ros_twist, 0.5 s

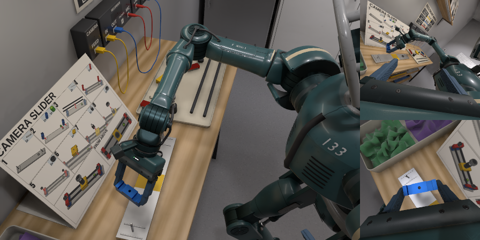R 542 -40 104, 37 33 -87, 72 -70 4, 79. L 308 243 307, 19 -97 -13, -88 -22 42, 110. Base. Camera 482 395 792, -11 -69 -71, -99 15 0

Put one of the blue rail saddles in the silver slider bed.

right_twist: {linear: {x: 0.005, y: 0.057, z: -0.015}, angular: {x: 0.05, y: 0.02, z: 0.66}}
right_gripper: {position: 0.070}
left_twist: {linear: {x: 0.000, y: 0.000, z: 0.000}, angular: {x: 0.00, y: 0.00, z: 0.00}}
left_gripper: {position: 0.110}
cmd_vel: {linear: {x: 0.000, y: 0.000}, angular: {z: 0.000}}
